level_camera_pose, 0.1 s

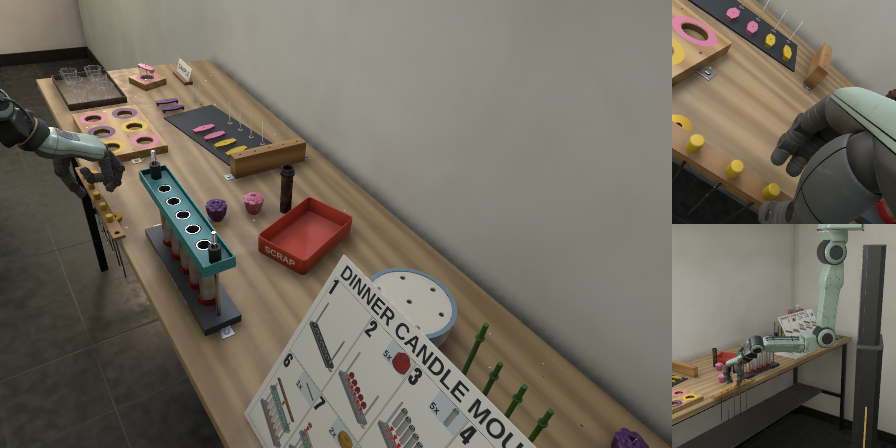R -464 634 872, 7 100 5, 81 -9 58, 38, tips 19 28 148, 31 85 150, 8 85 150, -13 48 79. Base. Camera 689, 7 61 79, 99 -11 0
R384658468507600505581491558038t500500500i500500500m500500500r500500500 B500500500

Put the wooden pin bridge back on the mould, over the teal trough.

R384662468507600505581491558037t500501501i501499500m500499500r500500499
